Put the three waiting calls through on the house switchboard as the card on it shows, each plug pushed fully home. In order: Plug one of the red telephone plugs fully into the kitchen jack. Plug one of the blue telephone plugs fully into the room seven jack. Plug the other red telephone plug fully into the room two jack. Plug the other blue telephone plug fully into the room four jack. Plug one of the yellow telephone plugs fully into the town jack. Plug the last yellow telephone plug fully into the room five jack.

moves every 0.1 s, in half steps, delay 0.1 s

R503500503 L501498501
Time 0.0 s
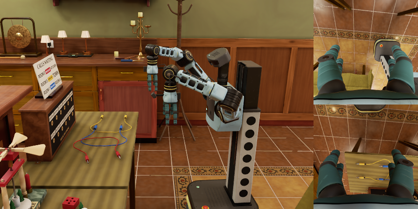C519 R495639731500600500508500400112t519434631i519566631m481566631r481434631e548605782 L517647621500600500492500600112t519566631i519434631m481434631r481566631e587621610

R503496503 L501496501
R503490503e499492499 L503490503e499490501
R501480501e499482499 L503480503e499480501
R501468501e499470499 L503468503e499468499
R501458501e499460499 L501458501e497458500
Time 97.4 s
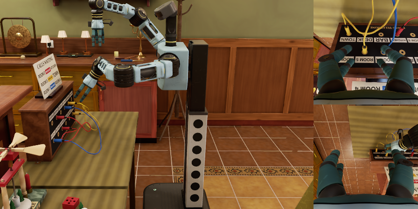C519 R416573728500600500501500400112t519434631i519566631m481566631r481434631e473539775 L400637680444583500500500400068t519542631i519459631m481460631r481540631e466593611

L594462476499500479500
L581470477499500482500
L564478482499500484500i500499500
L538486491
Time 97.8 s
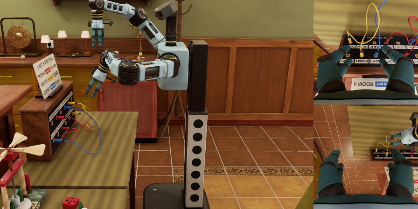C519 R416573728500600500501500400112t519434631i519566631m481566631r481434631e473539776 L415631676453588500500500400069t519543631i519458631m481458631r481543631e471589605

L518494496500500494500
L506498500
hold
hold
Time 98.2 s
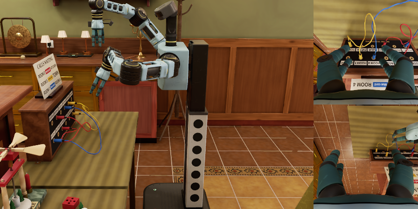C519 R416573728500600500501500400112t519434631i519566631m481566631r481434631e473539775 L419630675456590500500500400070t519543631i519457631m481457631r481543631e472589605

hold
hold
hold
hold
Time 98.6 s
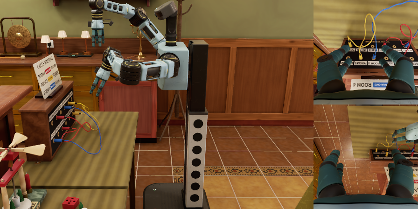C519 R416573728500600500501500400112t519434631i519566631m481566631r481434631e473539775 L419630675456590500500500400070t519543631i519457631m481457631r481543631e472589605

hold
hold
hold
hold
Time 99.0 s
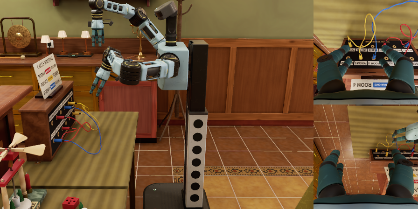C519 R416573728500600500501500400112t519434631i519566631m481566631r481434631e473539775 L419630675456590500500500400070t519543631i519457631m481457631r481543631e472589605

hold
hold
hold
hold
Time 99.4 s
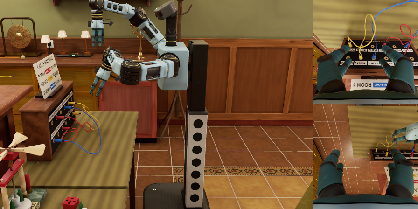C519 R416573728500600500501500400112t519434631i519566631m481566631r481434631e473539775 L419630675456590500500500400070t519543631i519457631m481457631r481543631e472589605

hold
hold
hold
hold
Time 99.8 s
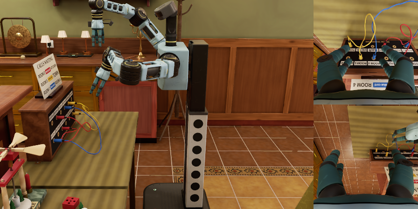C519 R416573728500600500501500400112t519434631i519566631m481566631r481434631e473539775 L419630675456590500500500400070t519543631i519457631m481457631r481543631e472589605

done
